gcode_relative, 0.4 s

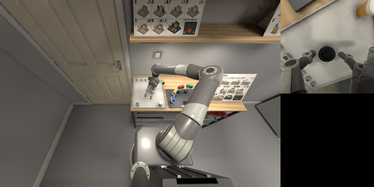R 614 13 69, -3 1 -100, -88 48 4, 73, tips 0 -49 176, 30 125 157, 0 47 178, -30 123 159. Base. Camera 10 156 901, 55 -1 -84, -1 -100 0

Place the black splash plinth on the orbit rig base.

G91 G1 X0.0 Y0.0 Z0.0 A0.0 B0.0 C0.0 S48.9
M100 (thumb) 0.0 11.9 -0.3
M100 (middle) 0.0 -12.8 0.0
